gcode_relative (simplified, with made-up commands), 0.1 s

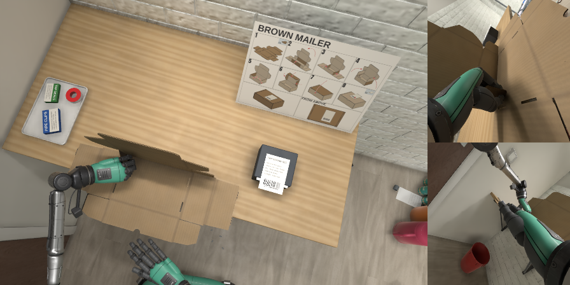R 361 111 814, 39 42 -82, 37 74 56, 30, tips 56 104 75, 27 144 97, 4 153 102, -18 145 98, -40 123 85. L 631 244 868, 40 -16 -90, -14 96 -24, 0, tips 13 -37 122, 21 -52 126, 4 -50 123, -12 -57 121, -27 -63 109. Base. Camera 504 -62 1874, 25 4 -97, 15 -99 0

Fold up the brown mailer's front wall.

T1 G91 G1 X-0.2 Y10.5 Z-18.1 A0.2 B-0.2 C0.0 S29.5
